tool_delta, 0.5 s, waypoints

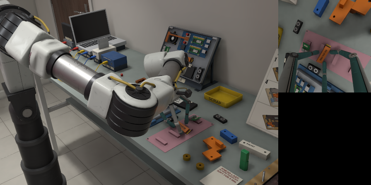R 103 662 975, 26 96 14, -83 30 -47, 44, tips 0 -29 200, 25 14 199, -24 14 199. Base. Camera 680, -4 46 89, 100 8 0

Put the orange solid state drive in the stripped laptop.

R501500505493500500504t500501500i502502501m497502501 B500500500
